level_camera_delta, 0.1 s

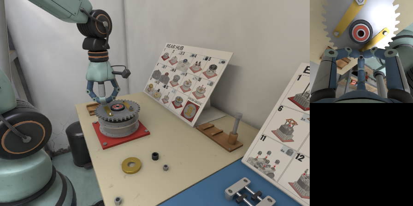R -173 247 518, 0 100 -1, -72 -1 -70, 9, tips 0 -13 132, 10 6 132, -11 6 132. Base. Camera 345, 0 42 91, 100 -1 0

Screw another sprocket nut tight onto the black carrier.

R500504500500500500491t500502498i496498497m504498497 B500500500
